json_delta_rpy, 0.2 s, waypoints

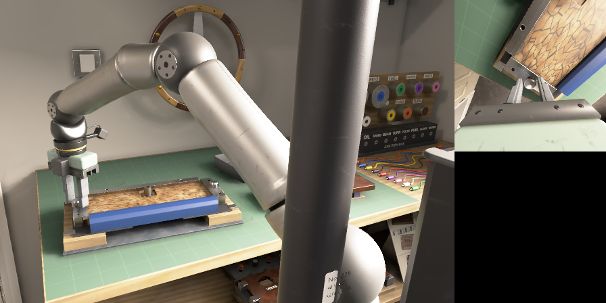R 602 288 923, 0 0 -100, -80 -60 0, 32. Base. Camera -284 346 1333, 84 -43 -32, -45 -89 2

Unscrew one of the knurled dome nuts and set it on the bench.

{"arm": {"position": {"x": -0.2, "y": 0.1, "z": 0.8}, "rotation": {"roll": 0.0, "pitch": 0.0, "yaw": -47.6}, "grip": 0.00}, "base": {"forward": 0.0, "left": 0.1, "turn_left": 0.0}}
